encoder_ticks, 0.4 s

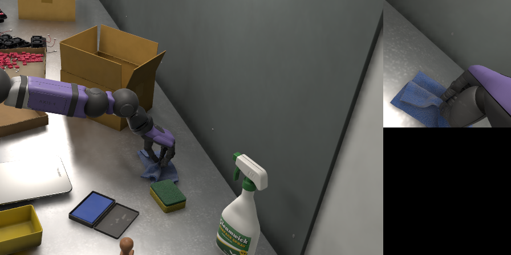R joints 9 32 55 -3 -49 -4, 660 -80 31, 0 -4 -100, 100 -5 0, 0, tips 16 44 119, 21 60 122, 4 58 122, -12 54 120, -27 56 107. Torso joints 297. Camera 162 -1184 908, 40 75 -53, 91 -40 13
2150,2408,2671,2012,1488,2003,0,16,44,119,21,60,122,4,58,122,-12,54,120,-27,56,107,297

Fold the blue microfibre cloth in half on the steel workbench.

2150,2410,2667,2012,1490,2003,16,15,31,122,21,63,123,4,63,123,-12,63,120,-28,65,108,297
